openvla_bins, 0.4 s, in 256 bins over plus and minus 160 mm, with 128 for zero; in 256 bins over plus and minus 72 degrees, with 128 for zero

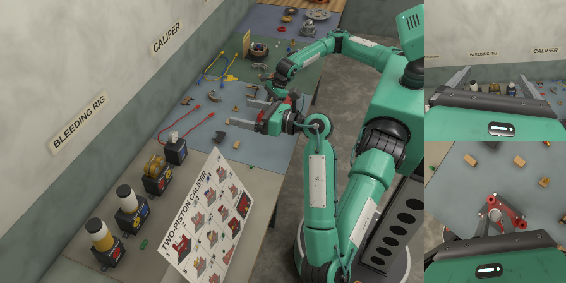R 258 -156 1539, -30 78 55, -42 -63 66, 29. L 85 -83 922, -89 -22 39, 45 -48 75, 110. Base. Camera 1099, -6 -70 -71

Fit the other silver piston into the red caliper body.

129 133 133 128 128 128 1 128 128 128 128 128 128 255 128 128 128
